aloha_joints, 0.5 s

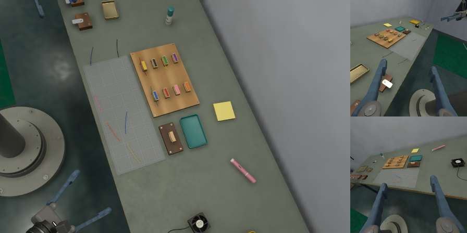R joints -59 44 70 116 -81 67 -58, 340 -559 1022, 81 36 -46, 31 -93 -19, 124. L joints 36 69 -53 119 128 -42 138, 459 143 955, 23 -87 -44, -95 -29 7, 124. Camera 377 -705 1973, 28 26 -92, 90 -41 15
[0.629, 1.199, -0.924, 2.081, 2.232, -0.727, 2.406, 1.00, -1.028, 0.767, 1.222, 2.018, -1.422, 1.165, -1.010, 1.00]

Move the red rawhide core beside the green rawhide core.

[0.629, 1.199, -0.924, 2.081, 2.232, -0.727, 2.406, 1.00, -0.756, 0.629, 0.917, 2.030, -1.264, 0.977, -1.226, 0.84]
